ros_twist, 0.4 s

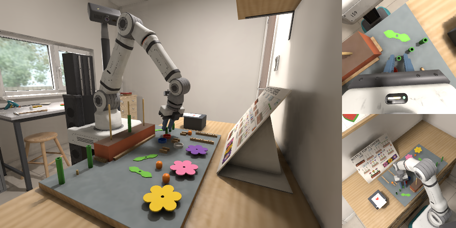R 433 9 53, -36 22 -91, 52 86 0, 24. Camera 748 -665 281, -39 90 -21, 91 40 2

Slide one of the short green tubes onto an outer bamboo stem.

twist: {linear: {x: 0.001, y: 0.000, z: -0.008}, angular: {x: 0.00, y: 0.00, z: 0.00}}
gripper: {position: 0.008}
